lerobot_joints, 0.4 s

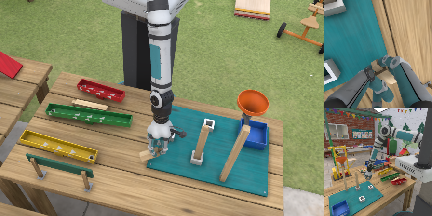R joints -41 66 91 148 -5 -49, 526 391 88, 26 17 -95, 53 -85 -1, 43, tips 0 28 100, 13 -4 147, 20 22 151, -20 22 151, -13 -4 147. Torso joints 815. Base. Camera 1148 638 1193, -58 -24 -78, -45 89 6
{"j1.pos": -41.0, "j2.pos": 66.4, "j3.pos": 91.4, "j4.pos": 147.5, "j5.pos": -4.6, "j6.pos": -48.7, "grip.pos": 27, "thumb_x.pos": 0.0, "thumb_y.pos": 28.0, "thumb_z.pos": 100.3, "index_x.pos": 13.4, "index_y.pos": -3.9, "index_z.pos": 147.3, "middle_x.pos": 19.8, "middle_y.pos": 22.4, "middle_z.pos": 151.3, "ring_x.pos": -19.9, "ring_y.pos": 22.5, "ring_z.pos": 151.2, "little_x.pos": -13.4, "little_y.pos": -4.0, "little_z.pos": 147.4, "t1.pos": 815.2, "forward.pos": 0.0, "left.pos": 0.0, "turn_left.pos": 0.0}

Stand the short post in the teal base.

{"j1.pos": -40.9, "j2.pos": 65.2, "j3.pos": 94.6, "j4.pos": 154.5, "j5.pos": -0.1, "j6.pos": -55.2, "grip.pos": 17, "thumb_x.pos": 0.0, "thumb_y.pos": 28.0, "thumb_z.pos": 100.4, "index_x.pos": 0.4, "index_y.pos": -1.9, "index_z.pos": 140.3, "middle_x.pos": 11.8, "middle_y.pos": 19.9, "middle_z.pos": 149.2, "ring_x.pos": -11.7, "ring_y.pos": 20.1, "ring_z.pos": 149.0, "little_x.pos": 0.4, "little_y.pos": -1.8, "little_z.pos": 140.2, "t1.pos": 815.2, "forward.pos": 0.1, "left.pos": 0.1, "turn_left.pos": 0.0}
